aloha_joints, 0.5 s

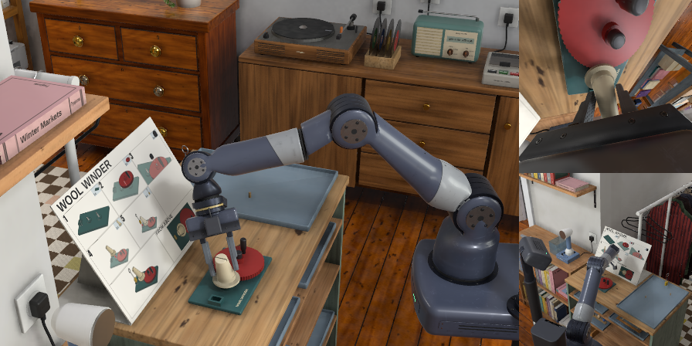R joints -9 58 44 30 91 -96, 606 200 67, -28 47 -84, -95 -25 17, 40. Torso joints 439. Base. Camera 389 1437 1039, 10 -86 -51, -99 -11 -1
[-0.156, 1.006, 0.774, 0.529, 1.592, -1.678, 0.36, 0.439, 0.000, 0.000, 0.000]

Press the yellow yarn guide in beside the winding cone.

[-0.141, 0.992, 0.741, 0.524, 1.633, -1.661, 0.40, 0.439, 0.000, 0.000, 0.000]
